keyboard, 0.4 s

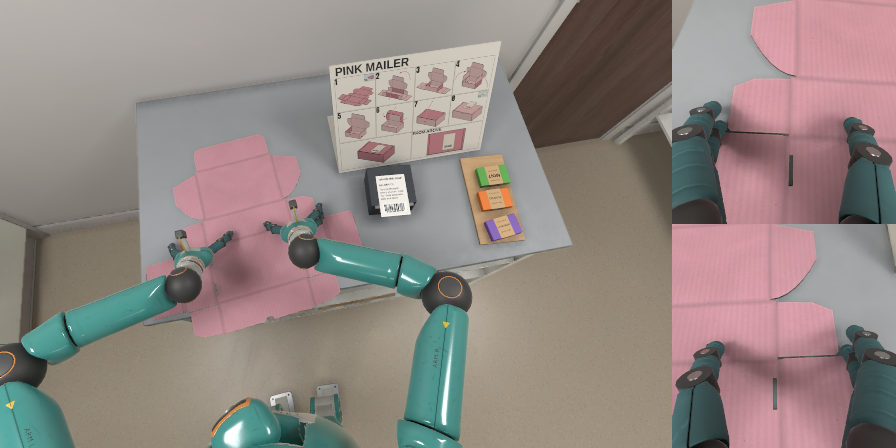R -102 970 336, -19 78 60, 96 1 29, 126, tips 0 -75 146, 12 74 147, -12 71 147. L -343 970 265, -16 78 60, 96 -2 29, 126, tips 0 75 145, 12 -74 147, -12 -72 147. Base. Camera 1852, 1 95 31, 100 -1 0

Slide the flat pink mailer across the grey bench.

R> d16 r1 s48 e3 middle 0 2 0 L> d12 s32 e3 middle 0 -1 0
